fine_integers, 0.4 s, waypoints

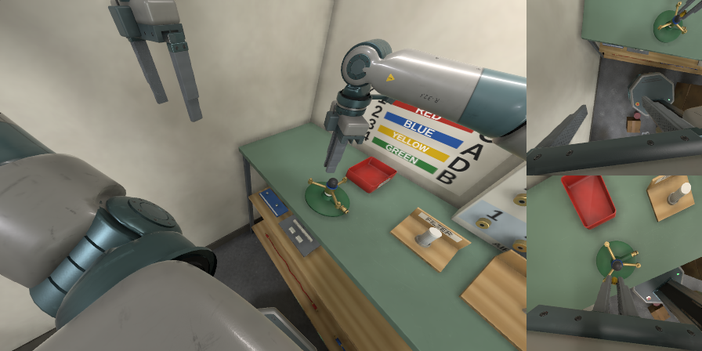R 538 153 147, -1 -1 -100, -79 -62 1, 14. L 289 449 327, 0 0 -100, 0 -100 0, 128. Base. Camera 116 55 488, 55 46 -70, 64 -77 0
53788,15335,14658,28152,-13722,-98,1398,28891,44943,32651,31409,0,-35,12800,0,0,0

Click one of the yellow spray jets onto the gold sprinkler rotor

53593,19739,10401,28245,-13749,-45,0,28894,44937,32649,31405,-1,-16,12800,-3,1,2
